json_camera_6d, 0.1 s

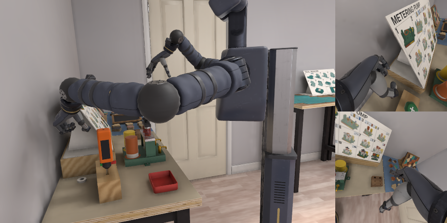R -48 -194 1281, 5 98 20, -96 -1 28, 96, tips 15 -12 123, 21 106 124, 4 106 125, -13 107 122, -28 104 102. L -322 72 862, 23 76 60, 92 3 -39, 26, tips 16 -18 107, 16 -75 107, 6 -44 75, -10 -40 66, -22 -39 60. Base. Camera 426, -5 -98 -20
{"right": {"position": [-0.048, -0.194, 1.281], "rotation": [-0.278, 0.207, -0.938, -0.959, -0.009, 0.283], "gripper": 0.096, "thumb": [0.015, -0.012, 0.123], "index": [0.021, 0.106, 0.124], "middle": [0.004, 0.106, 0.125], "ring": [-0.013, 0.107, 0.122], "little": [-0.028, 0.104, 0.102]}, "left": {"position": [-0.322, 0.072, 0.862], "rotation": [0.317, -0.646, 0.694, 0.920, 0.031, -0.392], "gripper": 0.026, "thumb": [0.016, -0.018, 0.107], "index": [0.016, -0.075, 0.107], "middle": [0.006, -0.044, 0.075], "ring": [-0.010, -0.040, 0.066], "little": [-0.022, -0.039, 0.060]}, "base": [0.000, 0.000, 0.000]}

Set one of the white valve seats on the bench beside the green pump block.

{"right": {"position": [-0.048, -0.194, 1.282], "rotation": [-0.279, 0.207, -0.938, -0.959, -0.009, 0.283], "gripper": 0.096, "thumb": [0.015, -0.012, 0.123], "index": [0.021, 0.106, 0.124], "middle": [0.004, 0.106, 0.125], "ring": [-0.013, 0.107, 0.122], "little": [-0.028, 0.104, 0.102]}, "left": {"position": [-0.327, 0.113, 0.875], "rotation": [0.320, -0.669, 0.671, 0.916, 0.038, -0.398], "gripper": 0.026, "thumb": [0.016, -0.019, 0.107], "index": [0.016, -0.075, 0.107], "middle": [0.007, -0.044, 0.075], "ring": [-0.010, -0.040, 0.067], "little": [-0.021, -0.039, 0.060]}, "base": [0.000, 0.000, 0.000]}
